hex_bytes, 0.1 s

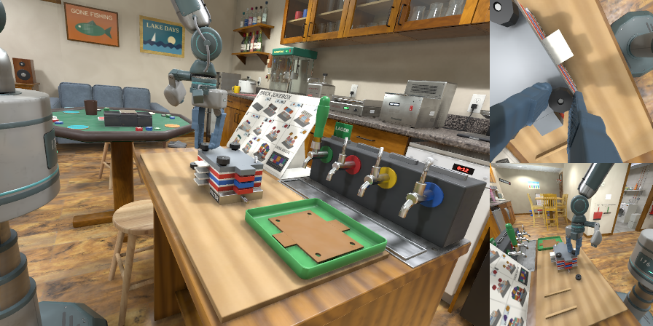R -103 177 688, 0 100 0, -95 0 32, 28. Camera 295, 3 30 95, 99 -10 0

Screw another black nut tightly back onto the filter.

7D77FD8017FC805AD7FBD
